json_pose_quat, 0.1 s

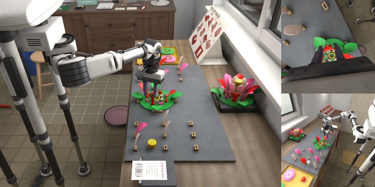R 628 -55 109, -3 -6 -100, -93 38 0, 36. Base. Camera 628 -945 733, -4 82 -57, 100 3 -3
{"arm": {"position": [0.628, -0.055, 0.109], "rotation": [0.028, 0.559, -0.829, 0.016], "gripper": 0.036}, "base": [0.000, 0.000, 0.000]}

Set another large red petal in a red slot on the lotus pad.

{"arm": {"position": [0.630, -0.052, 0.107], "rotation": [0.029, 0.559, -0.829, 0.010], "gripper": 0.033}}
